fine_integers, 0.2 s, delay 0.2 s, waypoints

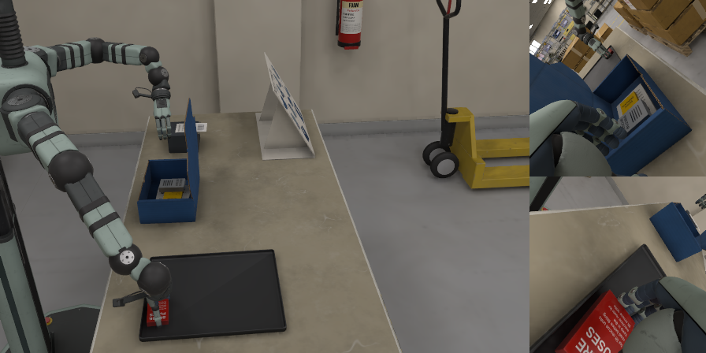R 299 -584 16, 3 -1 -100, 15 99 0, 72, tips 13 -5 104, 17 81 107, 3 77 105, -11 77 102. L 442 120 140, -2 -13 -99, 11 98 -14, 40, tips 13 -13 104, 18 -66 105, 4 -65 105, -11 -66 103. Base. Camera 223 -1633 975, 27 82 -50, 95 -32 -1
29909,-58371,1639,2364,31013,-45,7164,1326,-526,10421,1743,8060,10679,318,7736,10530,-1062,7707,10188,44225,12038,14030,-1686,-31165,2127,3994,1295,-1301,10431,1759,-6564,10539,354,-6545,10507,-1058,-6646,10253,0,0,0

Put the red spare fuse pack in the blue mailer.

29871,-58405,1791,2402,30987,-153,5708,1232,1271,10580,1740,7644,10799,361,6756,10434,-1030,7160,10198,44197,12052,14044,-1909,-31146,2100,3939,1306,-1380,10387,1774,-6498,10540,351,-6551,10503,-1055,-6664,10255,-17,-20,-2
